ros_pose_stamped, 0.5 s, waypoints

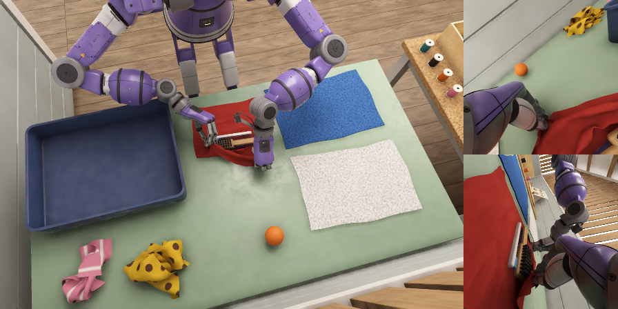R 439 -93 58, 74 0 -67, 30 90 33, 0, tips 15 40 125, 21 50 126, 7 49 125, -13 47 122. L 547 56 16, 0 0 -100, -99 15 0, 0, tips 15 -40 126, 22 -53 127, 4 -51 126, -13 -50 122. Base. Camera 883 -133 1040, -36 10 -93, 25 97 1
right_pose: {position: {x: 0.4390, y: -0.0929, z: 0.0575}, orientation: {x: 0.207, y: 0.889, z: 0.091, w: 0.398}}
right_gripper: {position: 0.0000}
right_thumb: {thumb_x: 0.0152, thumb_y: 0.0396, thumb_z: 0.1248}
right_index: {index_x: 0.0211, index_y: 0.0504, index_z: 0.1257}
right_middle: {middle_x: 0.0065, middle_y: 0.0494, middle_z: 0.1250}
right_ring: {ring_x: -0.0126, ring_y: 0.0469, ring_z: 0.1220}
left_pose: {position: {x: 0.5472, y: 0.0565, z: 0.0158}, orientation: {x: -0.653, y: 0.757, z: -0.003, w: 0.000}}
left_gripper: {position: 0.0000}
left_thumb: {thumb_x: 0.0149, thumb_y: -0.0401, thumb_z: 0.1259}
left_index: {index_x: 0.0219, index_y: -0.0533, index_z: 0.1265}
left_middle: {middle_x: 0.0037, middle_y: -0.0508, middle_z: 0.1265}
left_ring: {ring_x: -0.0125, ring_y: -0.0500, ring_z: 0.1217}
base: {forward: 0.0000, left: 0.0000, turn_left: 0.000}

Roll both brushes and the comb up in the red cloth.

right_pose: {position: {x: 0.4391, y: -0.0927, z: 0.0573}, orientation: {x: 0.207, y: 0.889, z: 0.091, w: 0.398}}
right_thumb: {thumb_x: 0.0199, thumb_y: 0.0761, thumb_z: 0.1055}
right_index: {index_x: 0.0187, index_y: 0.0276, index_z: 0.1147}
right_middle: {middle_x: 0.0052, middle_y: 0.0398, middle_z: 0.1201}
right_ring: {ring_x: -0.0126, ring_y: 0.0473, ring_z: 0.1220}
left_pose: {position: {x: 0.5443, y: 0.0581, z: 0.0108}, orientation: {x: -0.653, y: 0.757, z: 0.000, w: -0.001}}
left_thumb: {thumb_x: 0.0190, thumb_y: -0.0720, thumb_z: 0.1104}
left_index: {index_x: 0.0191, index_y: -0.0320, index_z: 0.1173}
left_middle: {middle_x: 0.0046, middle_y: -0.0412, middle_z: 0.1206}
left_ring: {ring_x: -0.0125, ring_y: -0.0466, ring_z: 0.1216}
base: {forward: -0.0002, left: 0.0000, turn_left: 0.000}
